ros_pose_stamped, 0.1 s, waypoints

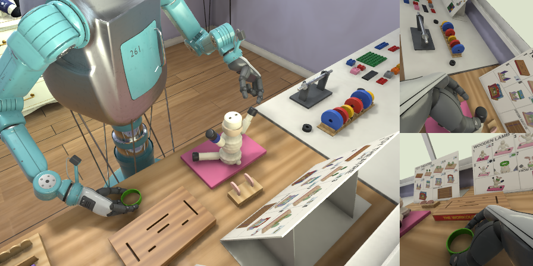R 225 -323 754, 41 71 -57, 87 -50 0, 35, tips 15 11 124, 15 80 125, 6 44 68. L 481 56 936, 34 -83 -44, -62 -55 56, 27, tips 15 -18 124, 15 -76 125, 7 -43 74. Base. Camera 612 -671 1460, -29 67 -68, 92 38 -2
right_pose: {position: {x: 0.2253, y: -0.3229, z: 0.7537}, orientation: {x: -0.768, y: -0.444, z: -0.399, w: 0.233}}
right_gripper: {position: 0.0353}
right_thumb: {thumb_x: 0.0148, thumb_y: 0.0115, thumb_z: 0.1244}
right_index: {index_x: 0.0155, index_y: 0.0799, index_z: 0.1255}
right_middle: {middle_x: 0.0062, middle_y: 0.0436, middle_z: 0.0682}
left_pose: {position: {x: 0.4811, y: 0.0562, z: 0.9364}, orientation: {x: 0.822, y: -0.215, z: 0.317, w: 0.421}}
left_gripper: {position: 0.0271}
left_thumb: {thumb_x: 0.0147, thumb_y: -0.0177, thumb_z: 0.1241}
left_index: {index_x: 0.0149, index_y: -0.0764, index_z: 0.1251}
left_middle: {middle_x: 0.0065, middle_y: -0.0433, middle_z: 0.0737}
base: {forward: 0.0000, left: 0.0000, turn_left: 0.000}

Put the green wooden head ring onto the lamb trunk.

right_pose: {position: {x: 0.2269, y: -0.3222, z: 0.7688}, orientation: {x: -0.768, y: -0.444, z: -0.399, w: 0.233}}
right_gripper: {position: 0.0211}
right_thumb: {thumb_x: 0.0159, thumb_y: 0.0277, thumb_z: 0.1225}
right_index: {index_x: 0.0167, index_y: 0.0627, index_z: 0.1233}
right_middle: {middle_x: 0.0062, middle_y: 0.0436, middle_z: 0.0656}
left_pose: {position: {x: 0.4814, y: 0.0559, z: 0.9361}, orientation: {x: 0.822, y: -0.215, z: 0.315, w: 0.422}}
left_gripper: {position: 0.0270}
left_thumb: {thumb_x: 0.0149, thumb_y: -0.0178, thumb_z: 0.1242}
left_index: {index_x: 0.0150, index_y: -0.0764, index_z: 0.1251}
left_middle: {middle_x: 0.0065, middle_y: -0.0433, middle_z: 0.0738}
base: {forward: -0.0002, left: 0.0003, turn_left: 0.000}
